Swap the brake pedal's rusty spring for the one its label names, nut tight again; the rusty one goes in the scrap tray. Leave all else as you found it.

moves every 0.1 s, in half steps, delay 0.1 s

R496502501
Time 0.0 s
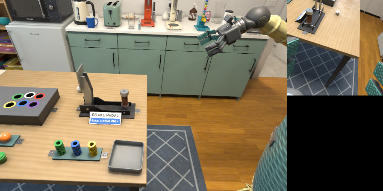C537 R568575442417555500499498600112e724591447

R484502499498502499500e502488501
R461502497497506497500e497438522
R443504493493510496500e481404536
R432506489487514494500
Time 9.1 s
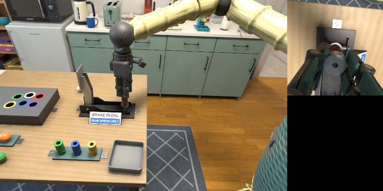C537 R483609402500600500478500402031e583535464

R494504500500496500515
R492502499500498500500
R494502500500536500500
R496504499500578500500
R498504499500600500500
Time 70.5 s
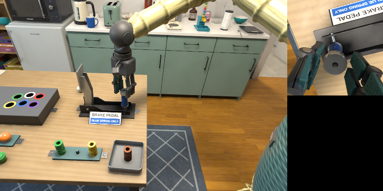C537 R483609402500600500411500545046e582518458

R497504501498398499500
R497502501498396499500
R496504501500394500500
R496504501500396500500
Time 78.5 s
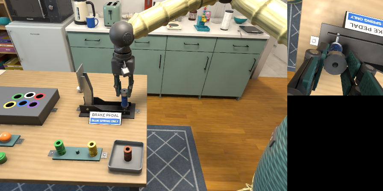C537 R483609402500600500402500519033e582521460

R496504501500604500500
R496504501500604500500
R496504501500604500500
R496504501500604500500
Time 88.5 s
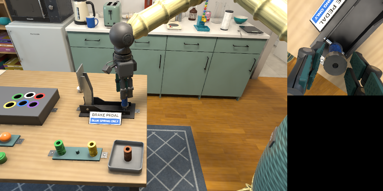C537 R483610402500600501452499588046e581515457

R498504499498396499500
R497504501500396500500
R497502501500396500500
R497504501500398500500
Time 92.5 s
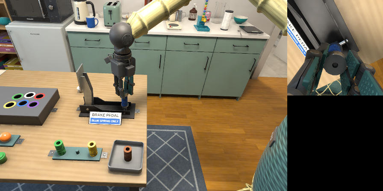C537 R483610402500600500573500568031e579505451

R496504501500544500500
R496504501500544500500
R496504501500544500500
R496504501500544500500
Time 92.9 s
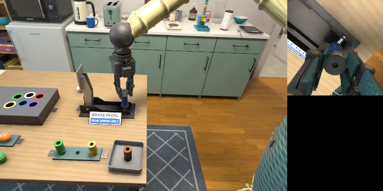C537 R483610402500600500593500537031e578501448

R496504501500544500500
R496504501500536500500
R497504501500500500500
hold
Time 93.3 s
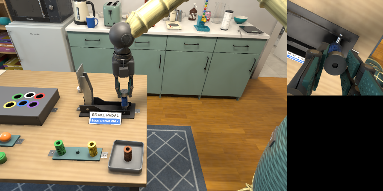C537 R483610402500600500599500515031e578498446

hold
hold
hold
R497504501500498500525
hold
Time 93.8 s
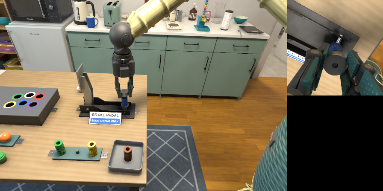C537 R483610402500600500598500519031e578499446

hold
hold
hold
hold
R497480501500500500511
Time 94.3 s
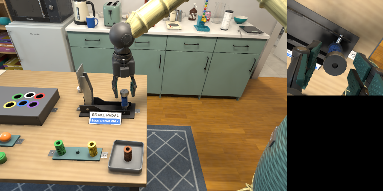C537 R483610402500600500598500519056e578499447

R498456499502496501520
R503436497509480516500
R508432496519460532516
R514436496532444543500
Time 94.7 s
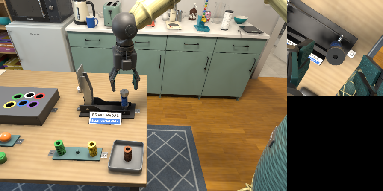C537 R483602402495600503597504525076e582494446

R517452493541438546514e586422483
R513462492544442543500e575430479
R513468492546448537500e560442478
R512472496548454533509
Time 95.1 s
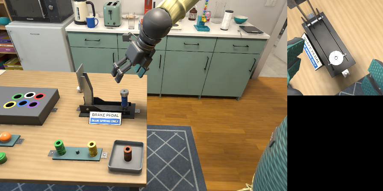C537 R487588400455587521568519570100e597480444

R512474496548458531500
R508476494544468526504
R504484495534478518500
R499494497519488511500
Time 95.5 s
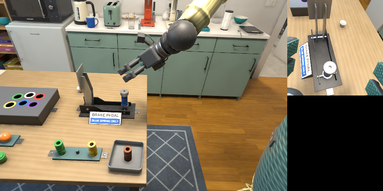C537 R490582399431566531543503590112e603475442

R497500501
R497502503502500501500
hold
hold
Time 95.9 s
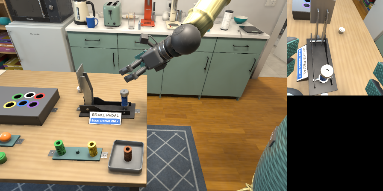C537 R491582399428561532540499592112e604475443

hold
hold
hold
hold
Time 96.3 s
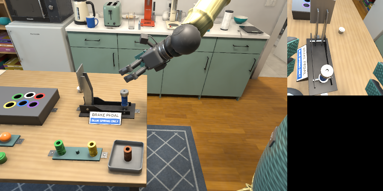C537 R490582399428561532540499592112e603475443

hold
hold
hold
hold
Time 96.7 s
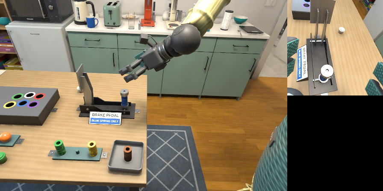C537 R490582399428561532540499592112e603475443

done
